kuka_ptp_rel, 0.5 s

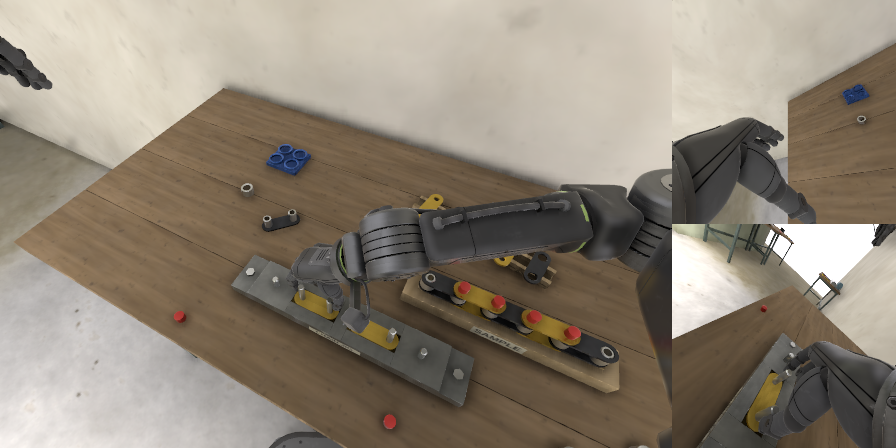R joints 78 32 -97 129 52 -55 42, 348 42 55, -4 2 -100, 43 90 0, 41, tips 12 2 104, 12 74 105, 5 38 53, -9 36 47, -18 35 43. L joints 148 81 -124 108 89 -77 26, 475 402 302, 0 0 -100, -100 0 0, 81, tips 13 10 103, 18 -89 104, 3 -90 105, -11 -90 102, -24 -88 86. Torso joints 679. Base. Head 1 52. Camera 128 4 522, 61 2 -79, 3 -100 0

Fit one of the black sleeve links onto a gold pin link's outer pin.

R: PTP_REL {A1 3.65, A2 -0.44, A3 2.42, A4 -0.52, A5 6.59, A6 -0.62, A7 -2.50}
R: GRIP(55.2)
R: SET_thumb({thumb_x -0.2, thumb_y -9.1, thumb_z -0.1})
R: SET_index({index_x -0.2, index_y 11.3, index_z -0.1})
R: SET_middle({middle_x 0.0, middle_y -0.5, middle_z 5.5})
R: SET_ring({ring_x 0.2, ring_y -1.4, ring_z 5.6})
R: SET_little({little_x -0.5, little_y -0.8, little_z 3.1})
